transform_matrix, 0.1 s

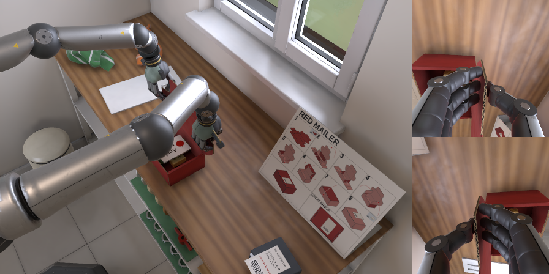R 721 -158 188, 16 13 -98, -98 17 -14, 0, tips 0 -9 144, 23 6 146, 0 6 146, -23 7 146. L 759 128 187, 11 -17 -98, 99 -11 13, 0, tips 0 10 144, 23 -6 145, 0 -6 146, -23 -6 146. Base. Camera 162 -759 1176, 44 48 -76, 74 -67 0
right matrix: -0.151 -0.975 0.161 0.721 -0.977 0.172 0.128 -0.158 -0.152 -0.138 -0.979 0.188; gripper: 0.000; thumb: 0.000 -0.009 0.144; index: 0.023 0.006 0.146; middle: 0.000 0.006 0.146; ring: -0.023 0.007 0.146
left matrix: 0.129 0.986 0.107 0.759 0.979 -0.109 -0.175 0.128 -0.160 0.127 -0.979 0.187; gripper: 0.000; thumb: 0.000 0.010 0.144; index: 0.023 -0.006 0.145; middle: 0.000 -0.006 0.146; ring: -0.023 -0.006 0.146
base: 0.000 0.000 0.000

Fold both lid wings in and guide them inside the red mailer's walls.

right matrix: -0.191 -0.969 0.157 0.719 -0.970 0.211 0.124 -0.158 -0.153 -0.129 -0.980 0.189; thumb: 0.000 0.008 0.135; index: 0.023 -0.002 0.142; middle: 0.000 -0.005 0.142; ring: -0.023 -0.002 0.142
left matrix: 0.090 0.990 0.108 0.758 0.983 -0.071 -0.171 0.128 -0.161 0.121 -0.979 0.187; thumb: 0.000 -0.007 0.135; index: 0.023 0.002 0.142; middle: 0.000 0.004 0.142; ring: -0.023 0.002 0.142
